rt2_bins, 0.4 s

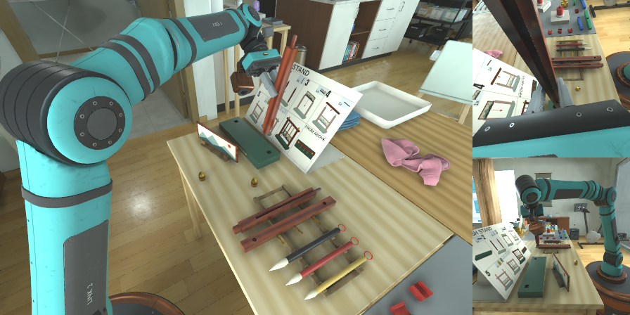R 803 9 274, -23 -73 -64, -97 23 8, 24. Camera 250 -283 571, 58 47 -67, 62 -78 -1

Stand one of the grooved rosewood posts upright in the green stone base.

0 135 135 93 106 122 111 255
